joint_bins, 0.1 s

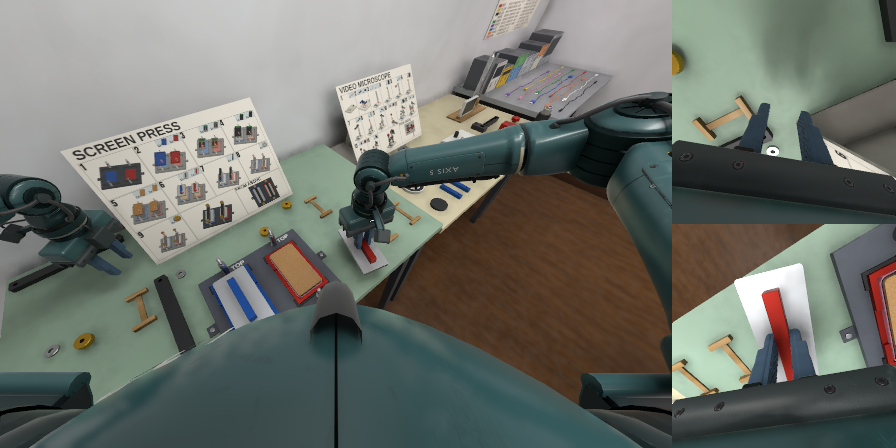R joints 94 23 -111 101 -90 70 -128, 426 -65 70, 0 0 -100, -42 91 0, 16. L joints 94 86 -112 97 -92 73 101, 371 502 66, -1 0 -100, 100 0 -1, 34. Torso joints 377. Base. Head 0 50. Camera 106 0 520, 64 0 -77, 0 -100 0

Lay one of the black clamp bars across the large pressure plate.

126 116 131 123 128 129 129 23 125 129 130 113 134 127 126 78 128 128 128 128 128 128
